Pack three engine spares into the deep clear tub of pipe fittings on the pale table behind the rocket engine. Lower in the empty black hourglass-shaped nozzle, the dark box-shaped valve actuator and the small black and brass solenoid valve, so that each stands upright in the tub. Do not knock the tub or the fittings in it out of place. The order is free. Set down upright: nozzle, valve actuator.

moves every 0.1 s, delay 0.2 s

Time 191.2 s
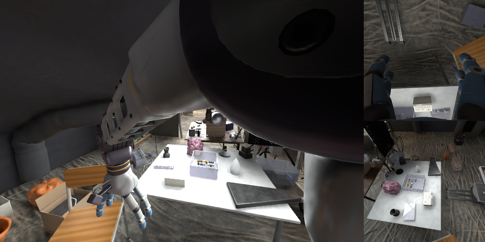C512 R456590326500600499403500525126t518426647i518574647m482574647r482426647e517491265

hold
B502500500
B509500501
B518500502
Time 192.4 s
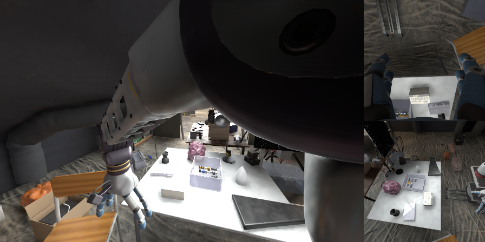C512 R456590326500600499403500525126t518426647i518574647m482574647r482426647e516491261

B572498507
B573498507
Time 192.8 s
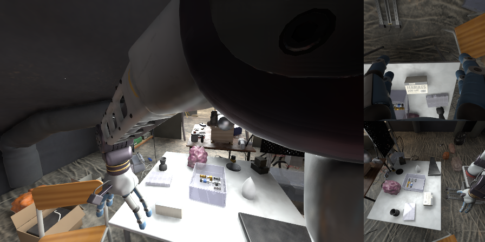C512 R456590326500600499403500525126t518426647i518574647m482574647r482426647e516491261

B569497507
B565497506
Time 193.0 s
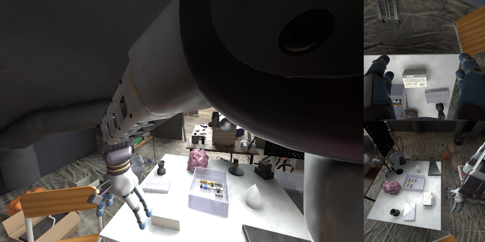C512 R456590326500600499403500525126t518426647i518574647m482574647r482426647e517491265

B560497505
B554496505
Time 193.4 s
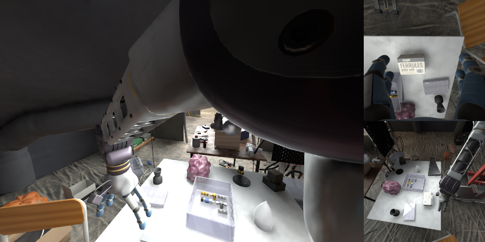C512 R456590326500600499403500525126t518426647i518574647m482574647r482426647e516491262

B532498503
B523498502
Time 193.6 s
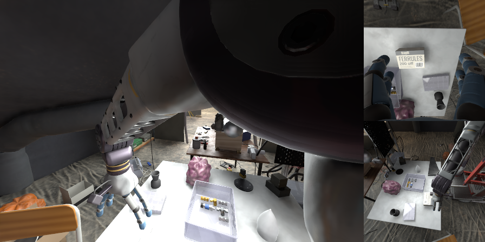C512 R456590326500600499403500525126t518426647i518574647m482574647r482426647e517491265

B514499501
hold
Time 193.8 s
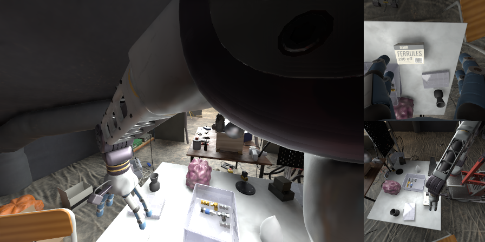C512 R456590326500600499403500525126t518426647i518574647m482574647r482426647e516491263

hold
hold
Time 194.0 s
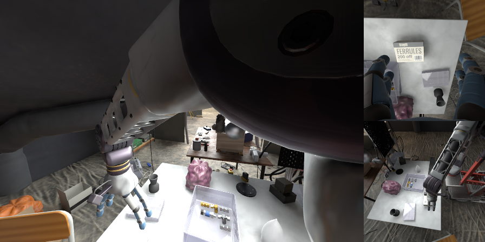C512 R456590326500600499403500525126t518426647i518574647m482574647r482426647e517491264

hold
hold
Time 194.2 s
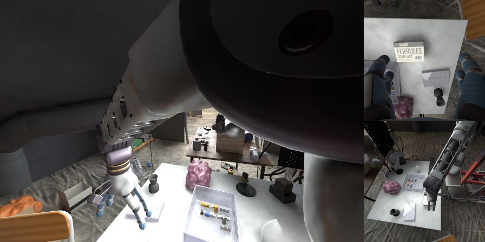C512 R456590326500600499403500525126t518426647i518574647m482574647r482426647e517491265

R501503510501506501500t500502500i500498500m500498500r500502500
R502506520501512502500t500505500i500495500m500495500r500505500
R503509528501516502500t500508500i500492500m500492500r500508500
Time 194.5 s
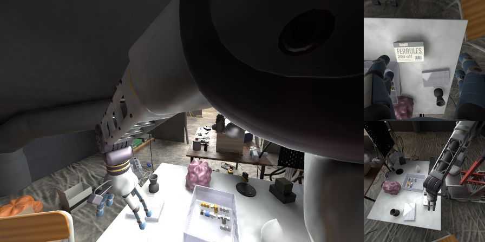C512 R456590326500600499403500525126t518426647i518574647m482574647r482426647e517491265

R503508531501518503500t500510500i500490500m500490500r500510500
R504510532501520503500t500510500i500490500m500490500r500510500
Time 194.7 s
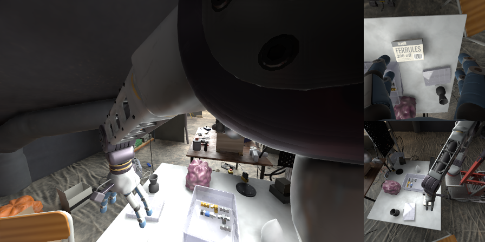C512 R457591332499600500406499535124t518430647i518570647m482570647r482430647e516493268

R504509532502520504500t500508500i500489500m500489500r500511500
R504510532502519504500t500506500i500489500m500489500r500511500
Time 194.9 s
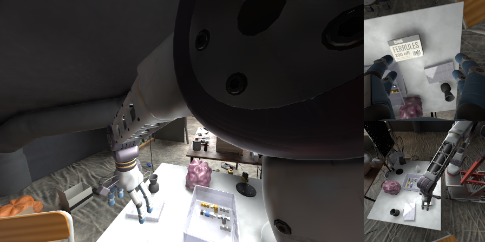C512 R457593338497600501412496548111t518437647i518563647m482563647r482437647e515495272

R503509533501519504500t500505500i500489500m500489500r500511500
R503510533500519504500t500506500i500496500m500496500r500504500
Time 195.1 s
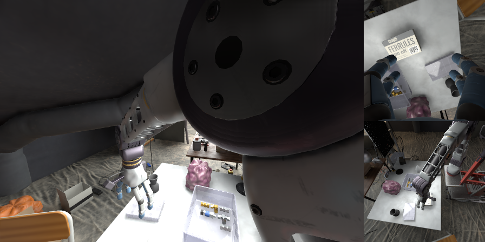C512 R458595345494600503420494560099t518442647i518557647m482557647r482443647e515496276

R503509533501519504500t500507500i500496500m500496500r500504500
R504509532501520504500i500500499m500500499r500500499
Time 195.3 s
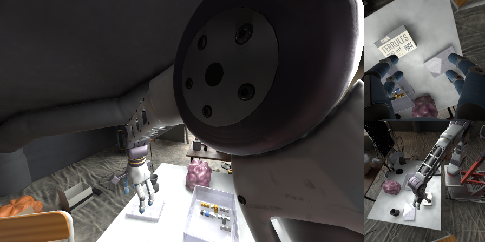C512 R458597350493600504427492568091t518444647i518552647m482552647r482448647e515498278

R504510532500520504500t500505500i500485499m500485499r500515499
R504510532500519504500t500498500i500499500m500499500r500501500
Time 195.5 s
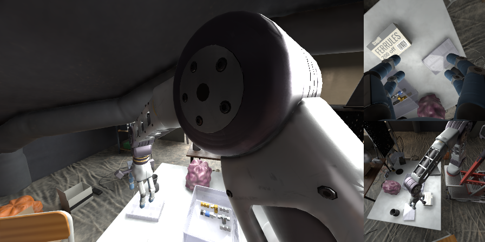C512 R459598357491599505437490577085t518449647i518550647m482550647r482450647e514500282

R503510533500519504500t500500499i500500501m500500501r500500501
R503510532500519505500t500502499i500505500m500505500r500495500
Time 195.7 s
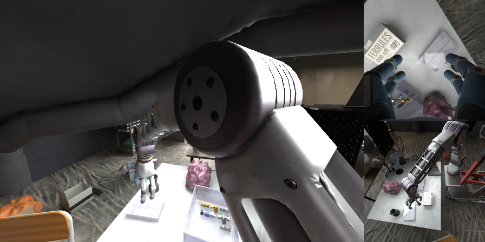C512 R460601366488599507453488587075t518452647i518543646m482543646r482457646e514504289

R504510532500519505500t500503500
R504509532499519505500
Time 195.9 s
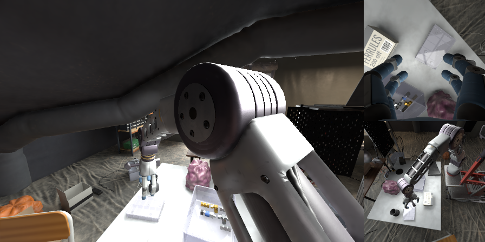C512 R461603372487599508466487593079t518451647i518546647m482546647r482454647e514508293

R503510532499519505500
R503510532499519505500
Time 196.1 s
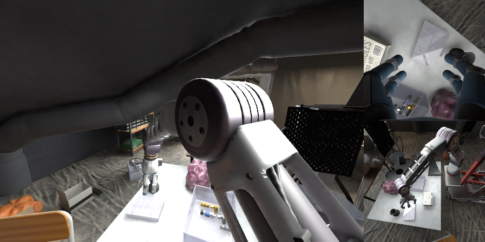C512 R461605379484598510480487597077t518453646i518547647m482547647r482453647e514511297

R503509532499519506500
R504510533498519506500
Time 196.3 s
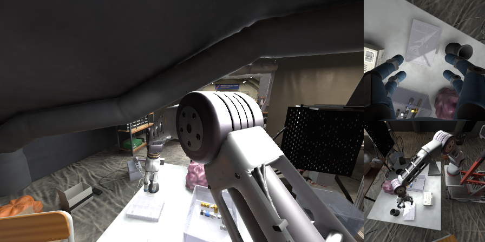C512 R462607386482598511494487599078t518453647i518547647m482547647r482453647e514515301

R504510532498519506500
R503510532498519506500
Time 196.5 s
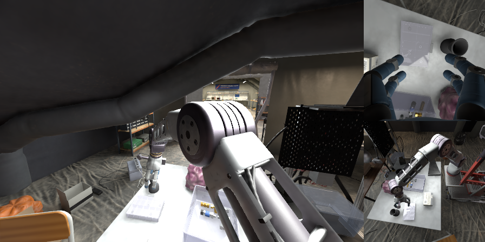C512 R462609393480597513508489599078t518453647i518547647m482547647r482453647e514519306

R503509532498518506500
R504510533498518506500
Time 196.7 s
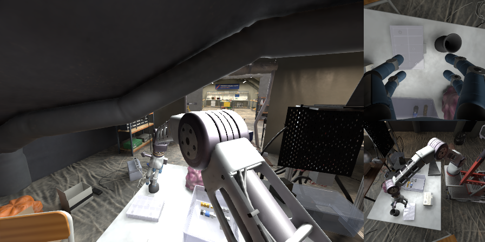C512 R463611400478597514522491597078t518453647i518547647m482547647r482453647e514524310

R504510531498518506500
R502508527498516505500
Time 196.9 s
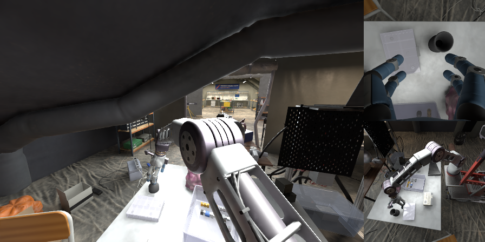C512 R464613406476596515535494593078t518453647i518547647m482547647r482453647e515530314

R502507522498513504500
R501504513499507502500
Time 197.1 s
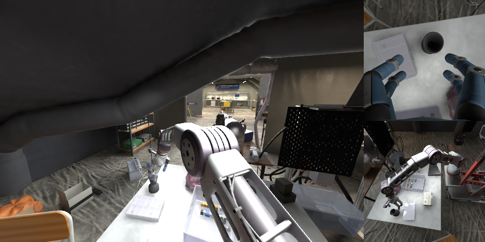C512 R465615413474595517547498588078t518453647i518547647m482547647r482453647e515536318

R501502504500503501500
R500499500
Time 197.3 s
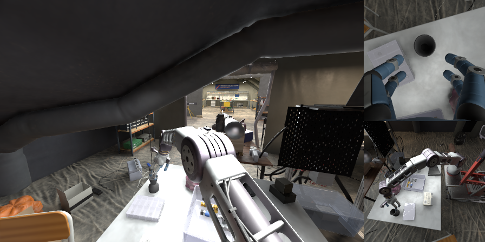C512 R465616417473595517554500584078t518453647i518547647m482547647r482453647e515539320

hold
R498502500
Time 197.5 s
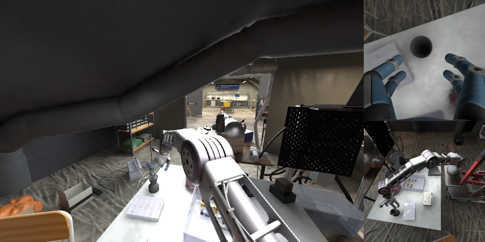C512 R465616417473595518555500583078t518453647i518547647m482547647r482453647e515539320

R492511502
R486521504
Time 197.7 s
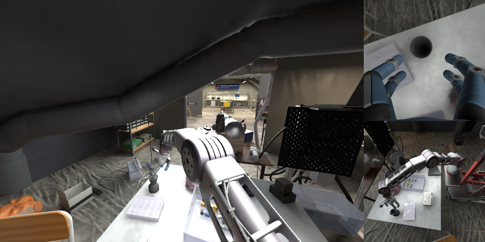C512 R465616418473595518556500583078t518453647i518547647m482547647r482453647e515539320

R485531504
R488534503
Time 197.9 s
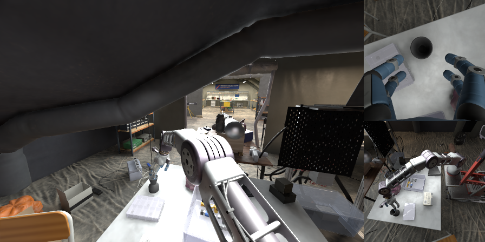C512 R464618418473595518555500583078t518453647i518547647m482547647r482453647e514541321

R493531503
R497523502
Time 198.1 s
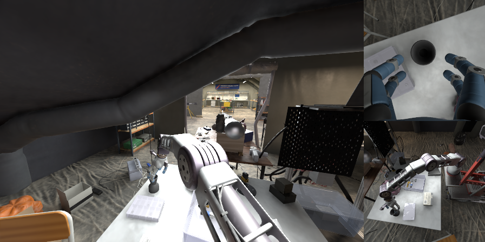C512 R460626419473595518555500583078t518453647i518547647m482547647r482453647e511548323

R499512501
hold
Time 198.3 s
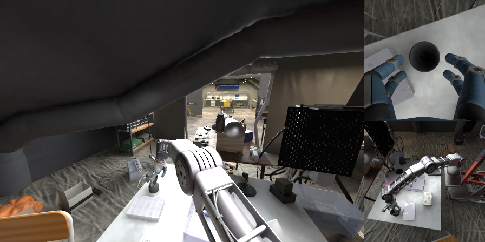C512 R459632419473595518555500583078t518453647i518547647m482547647r482453647e511551324

R500500500
hold
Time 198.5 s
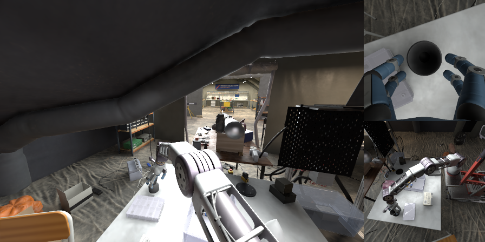C512 R459634420473595518555500583078t518453647i518547647m482547647r482453647e511552324

Rt500501500i500498500m500498500r500502500
Rt500505500i500495500m500495500r500505500
Rt500508500i500491500m500491500r500509500
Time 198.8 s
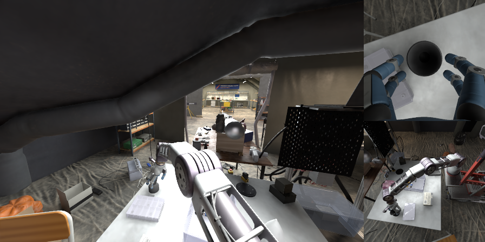C512 R459634420473595518555500583077t518453647i518547647m482547647r482453647e511552324

Rt500510500i500489500m500489500r500511500
Rt500511500i500489500m500489500r500511500
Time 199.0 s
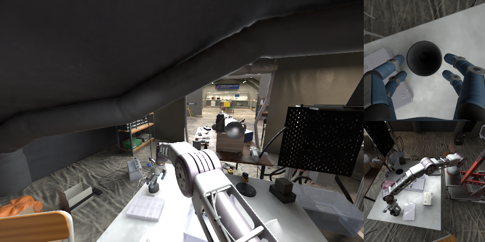C512 R459634420473595518555500583072t518456647i518544647m482544647r482456647e511552324

Rt500511500i500488500m500488500r500512500
Rt500503499i500495499m500495499r500505499
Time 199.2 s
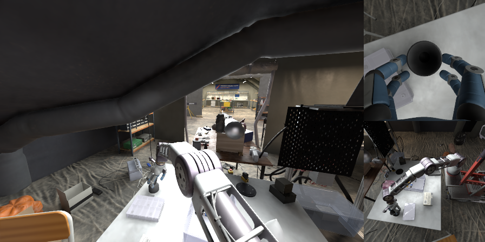C512 R459634420473595518555500583055t518464647i518536647m482536647r482464647e511552324

Rt500511497i500482496m500483496r500517496
Rt500522493i500467489m500471490r500529490
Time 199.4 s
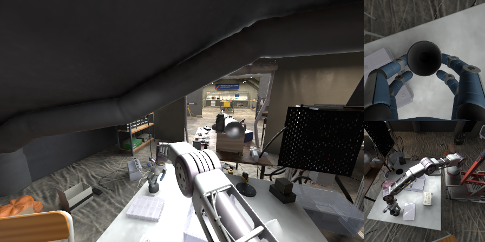C512 R459634420473595518555500583050t518468647i518533647m482530646r482470646e511552324

Rt500529489i500459483m500465484r500535484
R500496500t500528490i500461484m500476489r500524489
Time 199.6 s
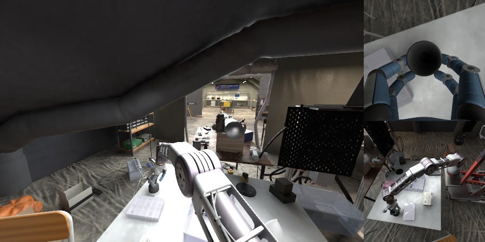C512 R459634420473595518555500583046t518469646i518531646m482517643r482483643e511552324

R500482499t500531489i500459483m500487495r500513495
R502465498t500527492i500463486m500492498r500508498
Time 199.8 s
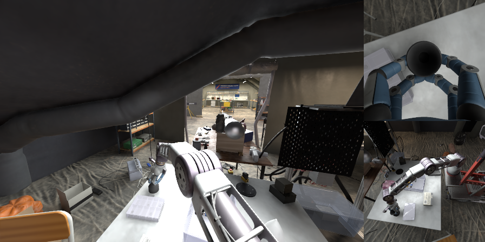C512 R459634419473595518555500583044t518470646i518530646m482505638r482495638e511552324

R507452493t500524493i500466488m500495499r500505499
R514449486t500519495i500470491m500499500r500501500
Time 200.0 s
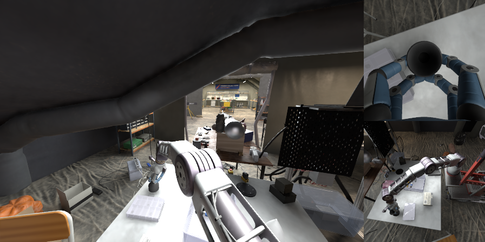C512 R459628419473595518555500583044t518471646i518531646m482506639r482494639e511548323

R522451478t500515497i500476494m500504502r500496502
R528458472t500512497i500481495m500508503r500492503
